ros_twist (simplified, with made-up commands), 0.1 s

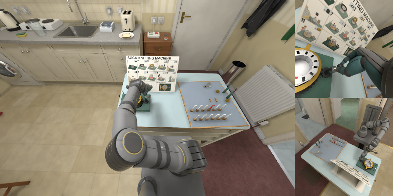R 456 180 136, 0 0 -100, 86 -50 0, 4, tips 14 28 104, 14 51 105, 5 38 53. Base. Camera 12 161 697, 59 1 -81, 2 -100 0

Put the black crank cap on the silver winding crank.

twist: {linear: {x: -0.002, y: -0.002, z: -0.013}, angular: {x: 0.00, y: 0.00, z: 0.00}}
gripper: {position: 0.000}
thumb: {thumb_x: 0.000, thumb_y: 0.000, thumb_z: 0.000}
index: {index_x: 0.000, index_y: 0.000, index_z: 0.000}
middle: {middle_x: 0.000, middle_y: 0.000, middle_z: 0.000}
cmd_vel: {linear: {x: 0.000, y: 0.000}, angular: {z: 0.00}}
